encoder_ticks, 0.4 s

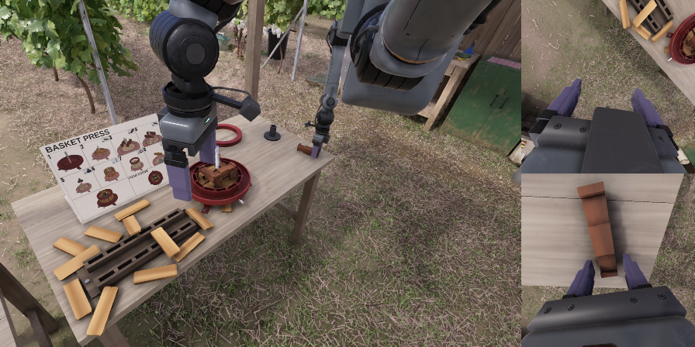R joints 28 71 -121 91 2 -17 -63, 71 -482 808, 0 0 -100, -30 -95 0, 52. L joints 1 123 -4 131 -65 23 135, 324 425 1305, 0 0 -100, 0 -100 0, 94. Torso joints 656. Base. Camera 156 756 1610, 13 -76 -63, -97 -23 8
2366,2855,674,3079,2066,1849,1327,52,2063,3452,2000,3541,1310,2309,3581,94,656,0,0,2048

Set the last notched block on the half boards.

2368,2855,674,3078,2064,1850,1328,0,2063,3452,2000,3540,1310,2309,3581,94,656,0,0,2048
